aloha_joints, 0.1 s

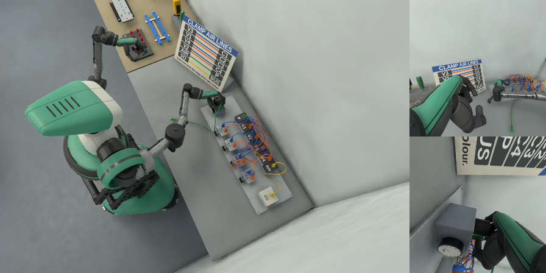R joints 79 -5 -96 44 3 -96 41, 662 -117 83, 7 -92 -39, 98 0 20, 1, tips 15 35 106, 19 56 108, 7 46 63, -11 44 55, -22 42 50. L joints 27 34 31 129 83 -99 34, 410 257 324, 8 -70 -71, -98 9 -20, 12, tips 17 -28 106, 17 -67 108, 7 -44 74, -10 -40 66, -21 -39 59. Torso joints 230. Base. Camera 162 -627 1425, 22 29 -93, 81 -59 0
[0.474, 0.592, 0.550, 2.251, 1.456, -1.721, 0.602, 0.13, 0.017, -0.028, 0.106, 0.017, -0.067, 0.108, 0.007, -0.044, 0.074, -0.010, -0.040, 0.066, -0.021, -0.039, 0.059, 1.377, -0.080, -1.668, 0.765, 0.045, -1.672, 0.722, 0.01, 0.015, 0.035, 0.106, 0.019, 0.056, 0.108, 0.007, 0.046, 0.063, -0.011, 0.044, 0.055, -0.022, 0.042, 0.050, 0.230, 0.000, 0.000, 0.000]

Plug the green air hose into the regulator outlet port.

[0.474, 0.591, 0.550, 2.251, 1.457, -1.721, 0.602, 0.13, 0.017, -0.028, 0.106, 0.017, -0.066, 0.108, 0.007, -0.044, 0.074, -0.010, -0.040, 0.065, -0.021, -0.040, 0.060, 1.375, -0.075, -1.670, 0.776, 0.043, -1.679, 0.725, 0.00, 0.015, 0.037, 0.105, 0.019, 0.054, 0.107, 0.007, 0.046, 0.063, -0.011, 0.044, 0.055, -0.021, 0.042, 0.050, 0.230, 0.000, 0.000, 0.000]
